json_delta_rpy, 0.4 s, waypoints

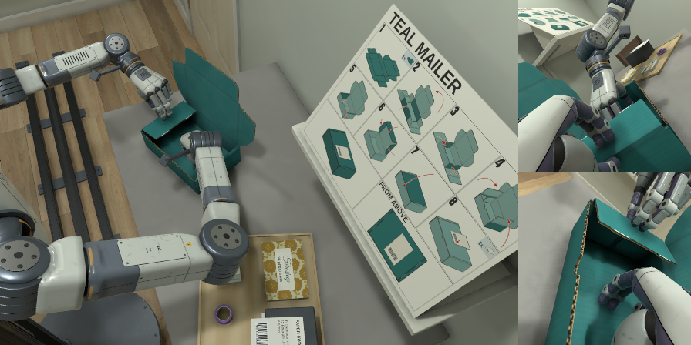R 542 27 17, 0 1 -100, 30 95 1, 55, tips 14 10 124, 24 80 125, 6 80 125, -10 40 66, -21 39 59. L 553 178 85, 3 -52 -85, -4 85 -52, 19, tips 15 -31 123, 23 -65 125, 6 -65 125, -10 -40 62, -21 -40 56. Base. Camera 170 -659 1096, 37 41 -83, 74 -67 0

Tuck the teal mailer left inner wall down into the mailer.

{"right": {"position": {"x": -0.3, "y": 34.5, "z": -9.6}, "rotation": {"roll": 0.1, "pitch": 0.0, "yaw": 0.0}, "grip": 0.58, "thumb": {"thumb_x": 0.1, "thumb_y": -0.1, "thumb_z": 0.5}, "index": {"index_x": 0.1, "index_y": 0.4, "index_z": 0.1}, "middle": {"middle_x": -0.5, "middle_y": 0.3, "middle_z": 0.2}, "ring": {"ring_x": 0.0, "ring_y": 0.0, "ring_z": 0.4}, "little": {"little_x": -0.4, "little_y": -0.1, "little_z": -0.4}}, "left": {"position": {"x": 0.0, "y": -2.6, "z": -7.9}, "rotation": {"roll": 0.1, "pitch": 0.1, "yaw": 0.0}, "thumb": {"thumb_x": 0.0, "thumb_y": 1.4, "thumb_z": 0.2}, "index": {"index_x": 0.0, "index_y": 0.0, "index_z": -0.2}, "middle": {"middle_x": -0.1, "middle_y": 1.7, "middle_z": -0.4}, "ring": {"ring_x": 0.0, "ring_y": -1.1, "ring_z": -0.5}, "little": {"little_x": -0.3, "little_y": -0.4, "little_z": 0.1}}}
